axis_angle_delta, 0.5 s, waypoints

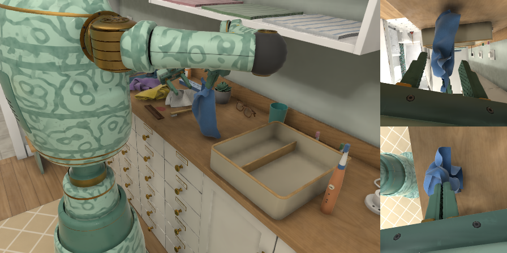R 427 -114 225, 0 42 -91, 100 7 4, 2. L 434 59 146, 0 -91 -42, 94 -14 29, 52. Base. Camera -200 -851 600, 52 70 -49, 81 -58 3

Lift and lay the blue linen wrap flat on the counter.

right position: 0.0 0.0 0.0; gripper: 0.1
left position: 0.7 -2.4 0.5; rotation: -0.24 -0.85 -0.48 20.1; gripper: 4.9
base: 0.0 0.0 0.0
